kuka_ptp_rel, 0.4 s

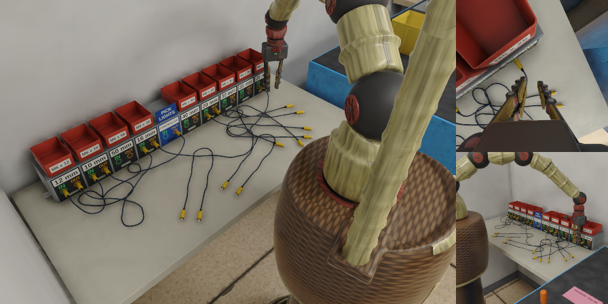R joints 47 56 24 54 0 46 -2, 540 -547 84, 0 -1 -100, -70 -71 0, 26. Torso joints 422. Base. Camera -44 602 883, 43 -60 -68, -82 -57 -2

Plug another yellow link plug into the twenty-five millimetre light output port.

PTP_REL {A1 2.57, A2 -4.93, A3 3.69, A4 6.05, A5 0.65, A6 -4.96, A7 44.10}
